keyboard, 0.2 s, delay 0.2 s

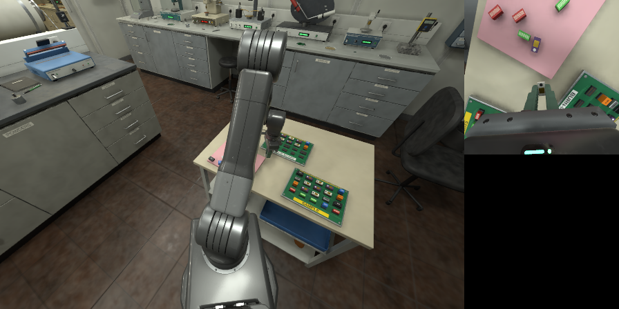R 192 667 595, 0 100 -1, -4 1 100, 14. Base. Camera 737, 0 75 66, 100 0 0

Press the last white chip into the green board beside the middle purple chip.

> d41 f1 w32 e10 x14
